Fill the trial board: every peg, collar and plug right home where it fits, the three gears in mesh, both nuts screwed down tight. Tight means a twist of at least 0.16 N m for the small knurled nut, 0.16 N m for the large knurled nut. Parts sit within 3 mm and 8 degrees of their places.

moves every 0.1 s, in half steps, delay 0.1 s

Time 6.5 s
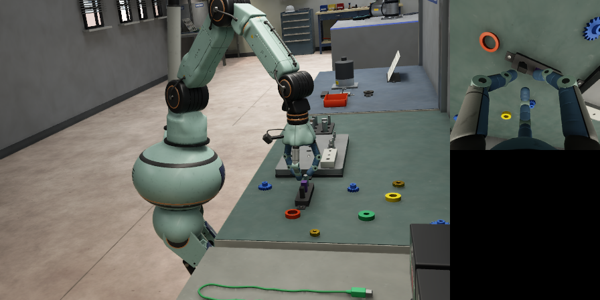C517 R543626586500600500537500593031t500476647i520512646m480512646e506510642

R499514498
R500506500
hold
hold
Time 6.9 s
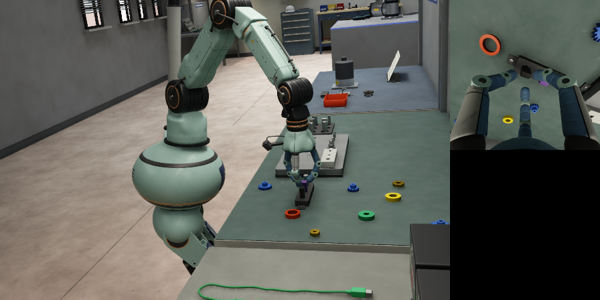C517 R543629585500600500538500592031t500476647i520512646m480512646e506511641

hold
R502504499500494500500
R502510499500488500500
R502518499500486500500
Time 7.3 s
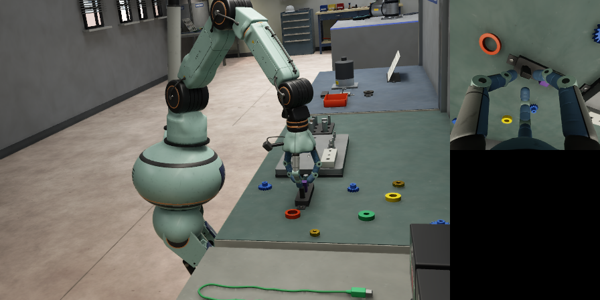C517 R543630585500600500534500594031t500476647i520512646m480512646e507512641

R500524500500488500500t500505500i496498500m504498500
R499526498500492500500
R499522498t500505500i496498500m504498500
R500514500t500505500i496497500m504497500
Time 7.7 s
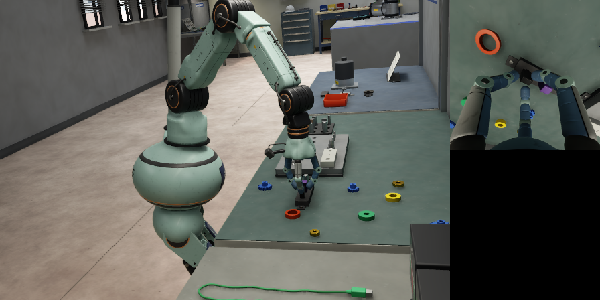C517 R543635585500600500528500596023t500481647i517510646m483510646e508514639

R500508500t500505500i496497500m504497500
Rt500505500i496497500m504497500
Rt500505500i496498500m504498500
Rt500503500i498499500m504498500
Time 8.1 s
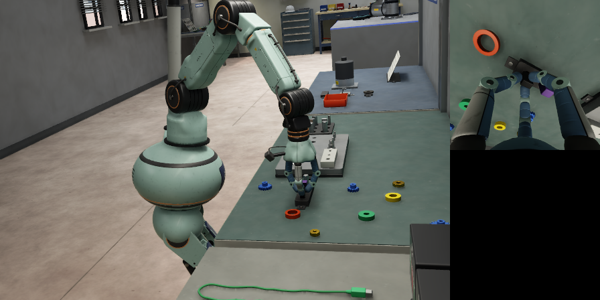C517 R543636585500600500528500596014t500487647i514508647m486508647e508515639

Rt500505497i493496496m507496496
Rt500510494i485491491m514492491
R500498500t500515491i479488486m520489486
R500494500i480489487m519490488
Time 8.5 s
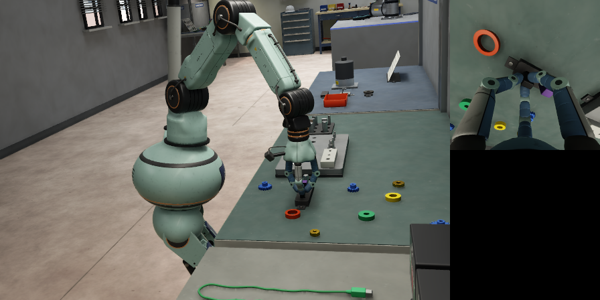C517 R543635585500600500528500596009t500489645i512506646m489506646e508515639

R500482500i481490488
R501470502t500513493
R502454503
R504446509
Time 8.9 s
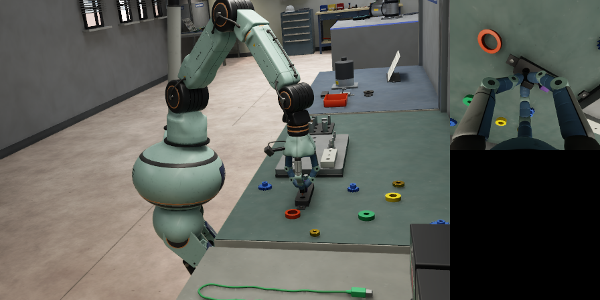C517 R544629585500600500528500596009t500489645i512506646m489506646e506512641

R512450526
R520462545
R529476568
R538488582
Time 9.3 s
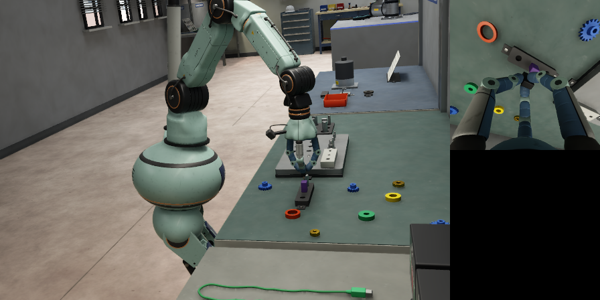C517 R548621594500600500528500596009t500489645i512506646m489506646e505506649

R541494590
R542498591
R542498594
R543496596501500502500
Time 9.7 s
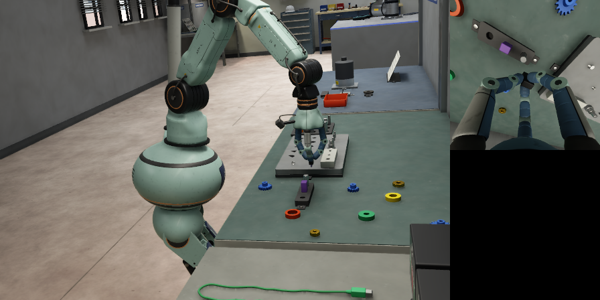C517 R557620614500600500528500596009t500489645i512506646m489506646e507502660

R543496596i480491487m518491488
R542498591
R540498592
R542498594
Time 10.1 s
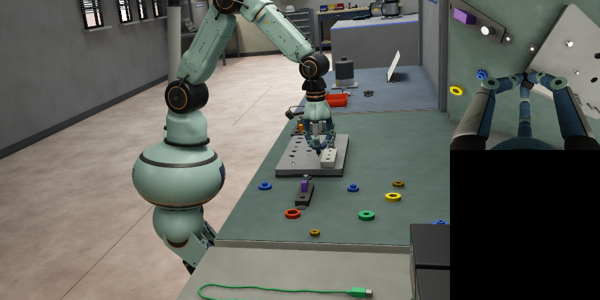C517 R566619635499600500528501596009t500489645i512506646m489506645e509501669

R542498591
R541498590
R534504574
R527508558
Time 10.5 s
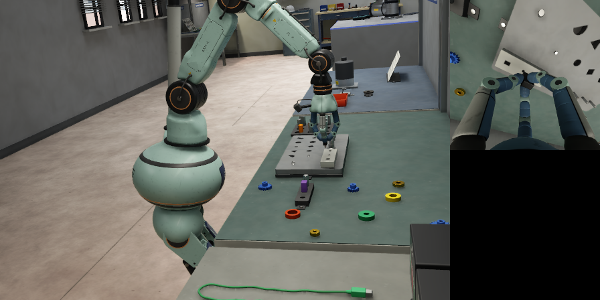C517 R575619654500600500528500596009t500489645i512506646m489506645e512501676

R517510535
R509510518
R503508508
R501506502
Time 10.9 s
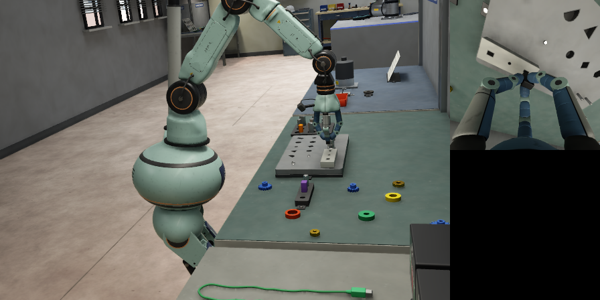C517 R578621659500600500528500596009t500489645i512506646m489506645e514502678

R500502500
Rt500512493m519492488
hold
hold
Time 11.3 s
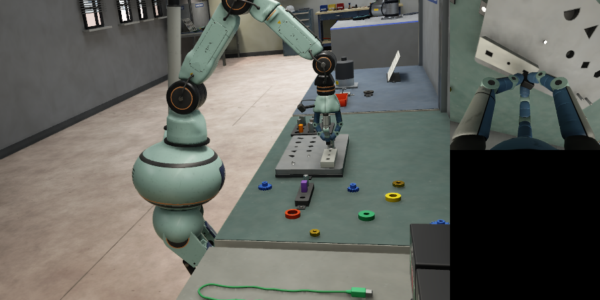C517 R578622659500600500528500596009t500489645i512506646m489506645e514502678

R502502499
R504506499
R504510499
R504510499
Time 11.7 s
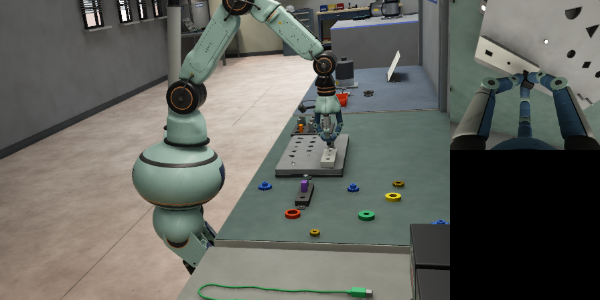C517 R578623659500600500528500596009t500489645i512506646m489506645e515503677

R504510499
R504510499
R503512500
R500512500
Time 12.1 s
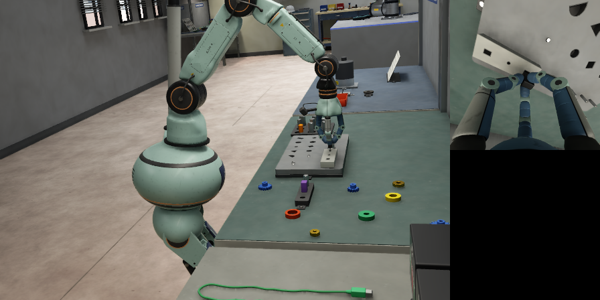C517 R579625659500600500528500596009t500489645i512506646m489506645e517505677

R500510500
R500506500
hold
hold
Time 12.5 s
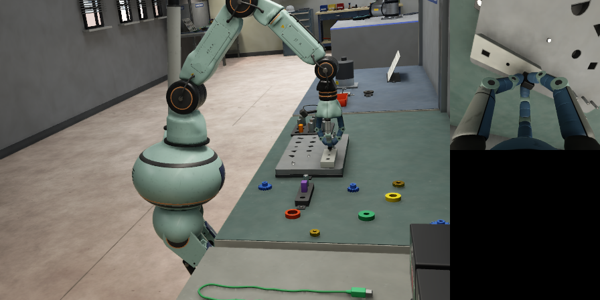C517 R579626659500600500528500596009t500489645i512506645m489506645e518505677

R500506500t500518489i472487480m527488480
R500510500t500525483i466483470m534483471
R499514498i465483469m534483470
R499518498i465483470
R499518498
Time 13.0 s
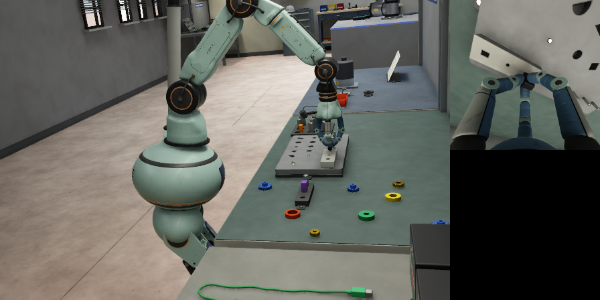C517 R579627659500600501528499596007t500491644i511506645m489506645e518505677

R502522499
R502522499498498501500
R500520500t500525483i467481472m532481472
hold
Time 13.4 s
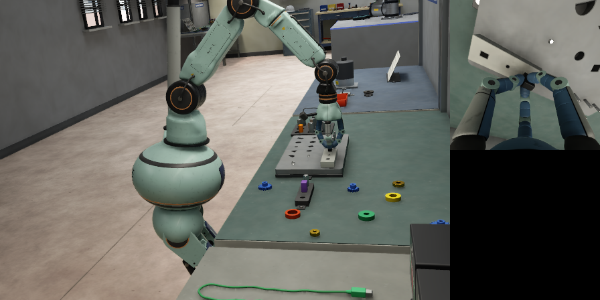C517 R579629659500600500528500596006t500491644i511505644m489505644e519506676

R502518499
R501516502500500500500
hold
hold
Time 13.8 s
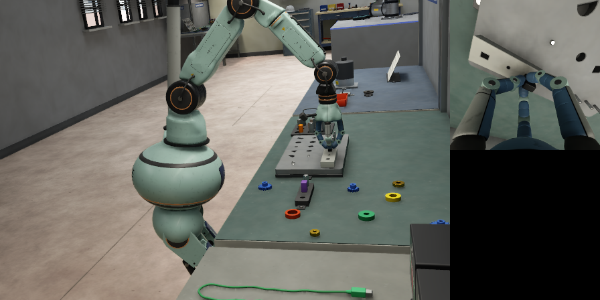C517 R579629658500600500528500596004t500493643i512504644m489503644e519506676

R501508502
R500502500
R500498500
R501496502
hold
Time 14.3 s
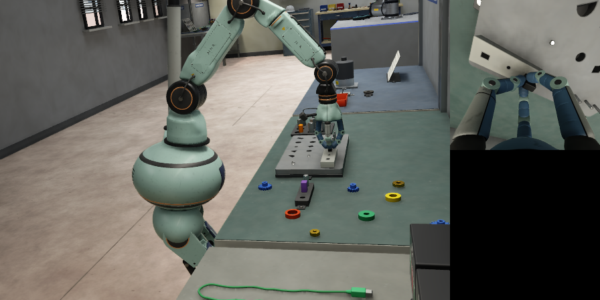C517 R579629658500600500528500596004t500493643i511504645m489503644e518506676

hold
R500500500t500512493i481490488m518491488
R500504500t500499500i499500500m501500500
Rt500498500i502501500m498501500
Rt500496500i503502500m497502500
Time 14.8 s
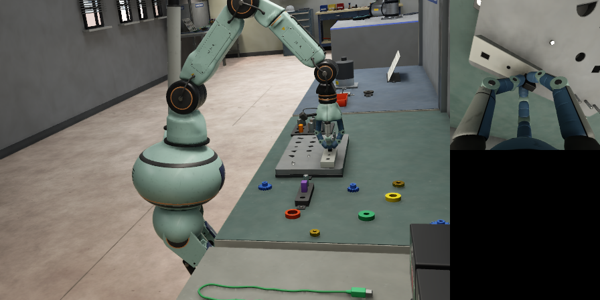C517 R579629658500600500528500596008t500491643i513505645m487504645e519506676

Rt500491501i506504500m494505500
Rt500488502i507506501m493507501
Rt500491502i505505501
Rt500495502i502503501m497503502
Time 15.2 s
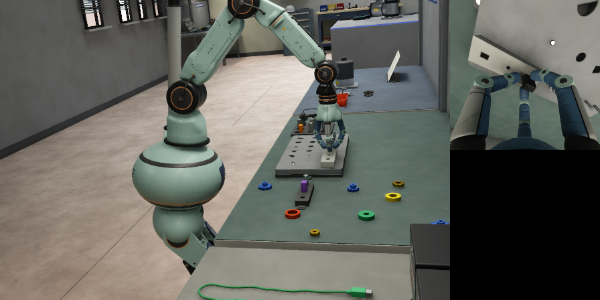C517 R579629658500600500528500596027t500480645i520510646m481510645e519506676

R500498500
R500494500t500499501
R500482500
R500468500t500497500i502501500m498502500
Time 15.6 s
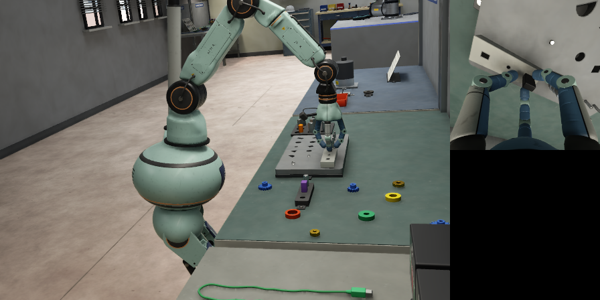C517 R579627658500600500528500596030t500478646i520511646m480511647e518505677

R497456492
R492450483
R481462462i501501500
R469478440
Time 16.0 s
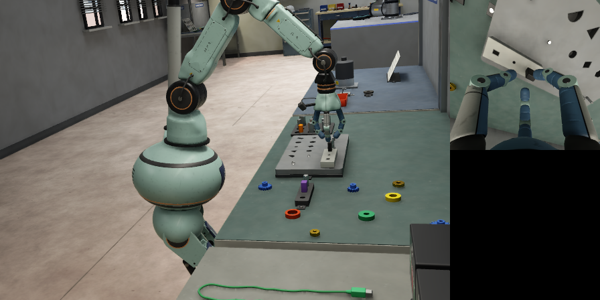C517 R576617652500600500528500596035t500475646i522512646m478513647e512501676

R460496422
R455508408
R450512402
R449512400
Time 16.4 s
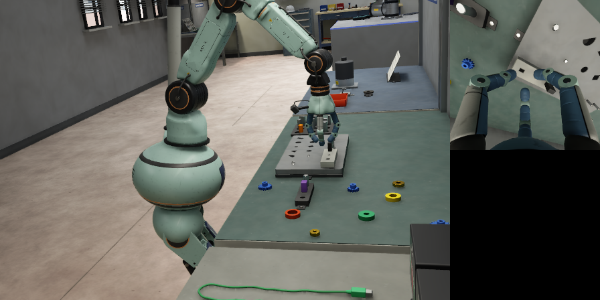C517 R567618635500600500528500596035t500475646i522513646m478513647e509500669

R450512402
R450514402
R452514404
R453514402
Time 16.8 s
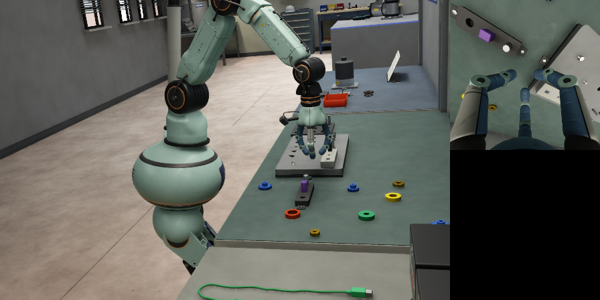C517 R554621611500600500528500596035t500475646i522513646m478513647e507503659

R457518414
R463522428
R474526449
R487528473
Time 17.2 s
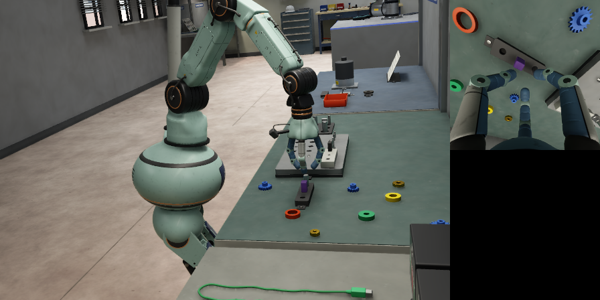C517 R548626598500600500528500596035t500475646i522513646m478513647e507507649

R494520489500502500500
R499510498
hold
hold
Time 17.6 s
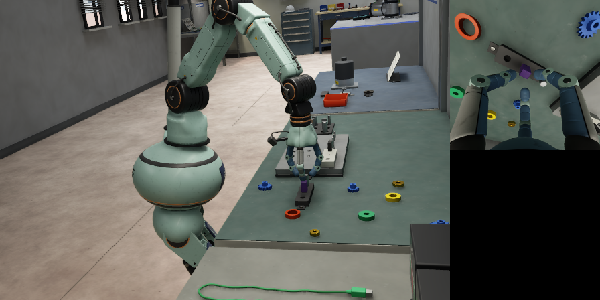C517 R547629596500600500528500596035t500475646i522513646m478513647e507508648

hold
R500506500
R500510500
R500518500
R500526500t500504500i496498500m505497500
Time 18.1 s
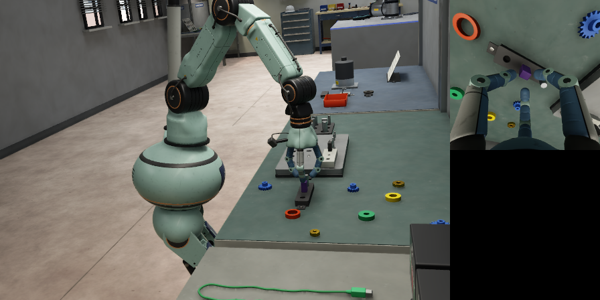C517 R547631596500600500528500596035t500475646i522513646m478513647e508509647

R498526501
R498520501t500504500i496498500m505497500
R500514500t500504500i496498500m505497500
Rt500504500i496498500m505497500
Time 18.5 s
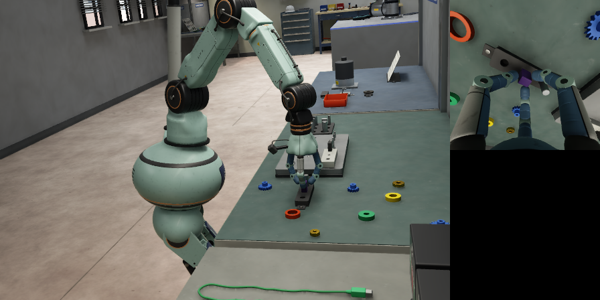C517 R547636596500600500528500596023t500480646i517510647m484509647e510511645

R500502500t500504500i496497500m505497499
Rt500504500i496497500m505497499
Rt500502499i496498498m505497498
Rt500508496i489494494m512493494
Rt500514493i482490489m519489488
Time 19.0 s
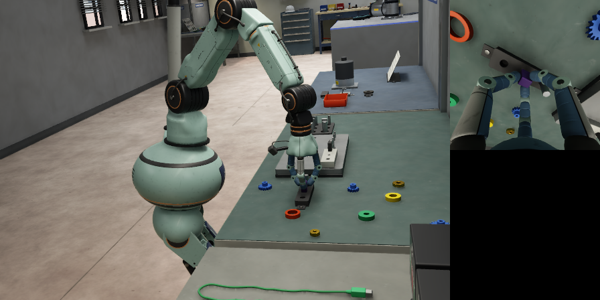C517 R547636596500600500528500596017t500483646i515508647m486507647e510511645

R500498500t500515492i480489487m521489486
R500494500i480490488m520489487
R500482500
R500468500
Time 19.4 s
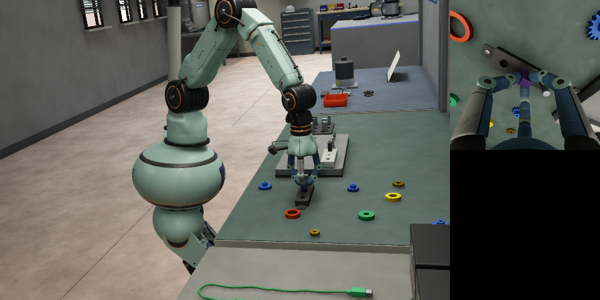C517 R547634596500600500528500596015t500484645i515508646m487507646e509510646

R502454503
R507444510
R516450528
R528462547
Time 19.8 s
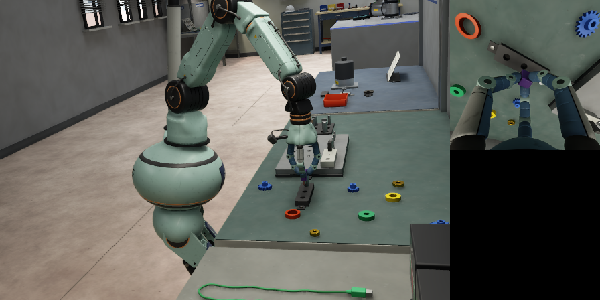C517 R548624598500600500528500596015t500484645i515508646m487507646e506505651

R540478565
R548488579500500500500
R551494587
R554494590t500511495i480492489m520491488
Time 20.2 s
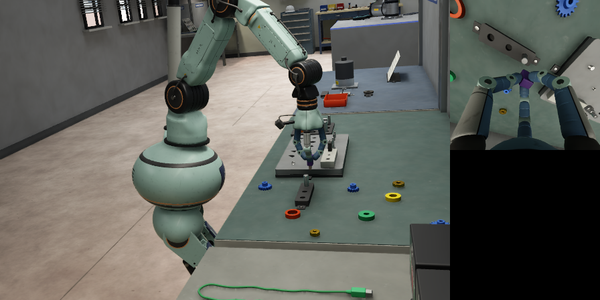C517 R557620613500600500528500596013t500486645i515507646m487506646e508502660

R554494590
R552496584
R544502574
R537510562t500511494m521492487
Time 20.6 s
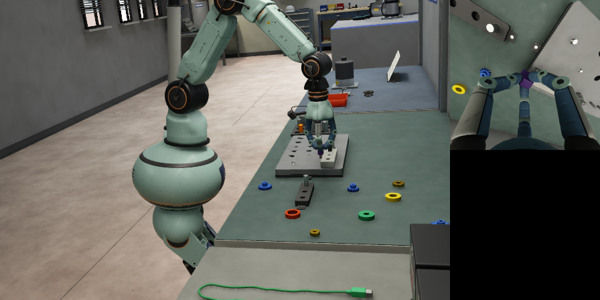C517 R568619632500600500529500596013t500486645i514507646m487506646e511502668

R524514537
R512516519500498500500i479493488
R505512506
R501506502
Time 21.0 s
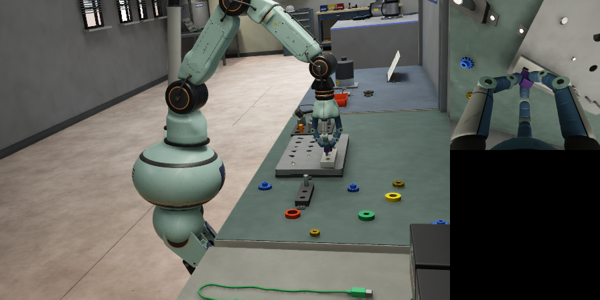C517 R573622640500600500528500596013t500486645i514508646m487506646e514504670

R500502500
hold
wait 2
R500502500t500510495m522493488
R502506499
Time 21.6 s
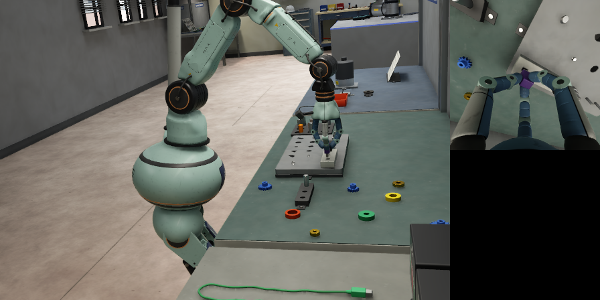C517 R573622640500600500528500596013t500486645i514508646m487506646e514504670

R502508499
R502508499
R500508500
R500508500i478493488m522493487
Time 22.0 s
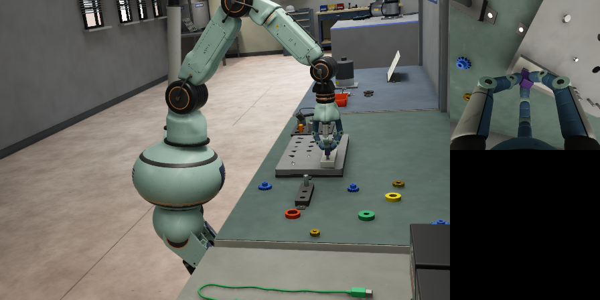C517 R573624639500600500528500596013t500486645i514508646m487507646e515505669

R500506500
hold
hold
R499504498t500517490i469488478m531487477
R500508500t500523486i464484470m536483469
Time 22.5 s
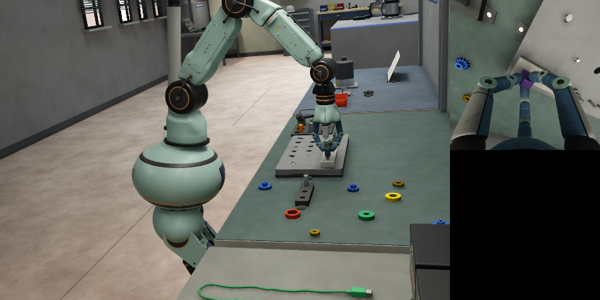C517 R573625639500600500528500596013t500487644i514508646m487507646e515505669

R500512500i463484469m537483468
R500514500
R500516500
R500518500
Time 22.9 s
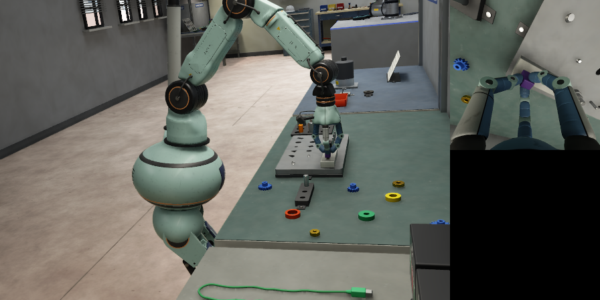C517 R573626639500600500528500596012t500488644i514508645m488507646e516506668

R500520500
R500524500t500520487i464484471
R498524501
Rt500523484i466481472m534481470
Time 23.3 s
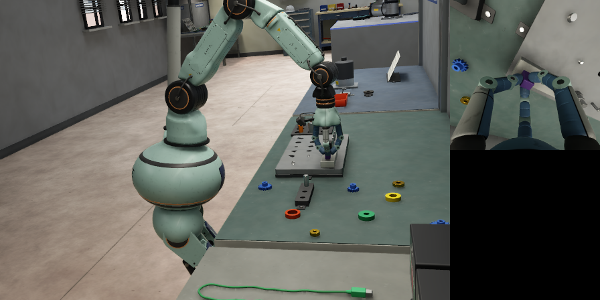C517 R573628639500600500528500596012t500488644i514507645m488506645e517506668

hold
hold
R501518502
R501516502
R501508502
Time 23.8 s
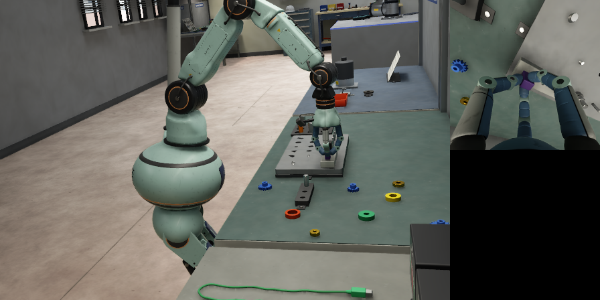C517 R573628639500600500528500596011t500488643i514506644m488505644e517506668

R501502502
R501498502
R501496502
hold
hold
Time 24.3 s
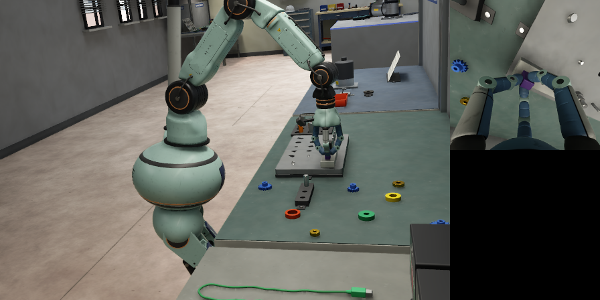C517 R573628639500600500528500596011t500488643i514506645m488505645e517506668

R501500502t500516491i476488484m524488483
R501504502t500504498i494497497m506497497
Rt500498500i501501500m499501500
Rt500497500i503502500m497502500
Rt500495500i504503500m494504500
Rt500492502i505505501m493506501
